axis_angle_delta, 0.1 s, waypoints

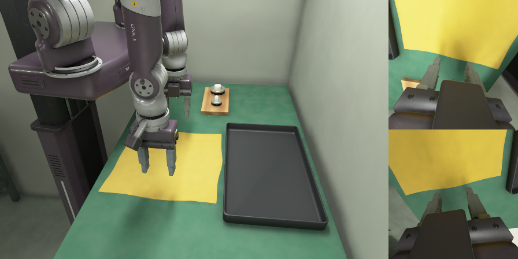R 276 -263 91, 1 0 -100, 100 5 1, 54. L 248 -2 87, 0 1 -100, -99 -14 0, 54. Base. Camera 481 -766 552, -19 81 -55, 98 22 -1

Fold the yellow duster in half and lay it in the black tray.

right position: -0.1 0.0 -0.2; rotation: -0.05 0.03 1.00 1.9
left position: -0.3 -0.6 -0.1; rotation: -0.21 0.16 -0.97 2.1
base: 0.1 0.0 0.0
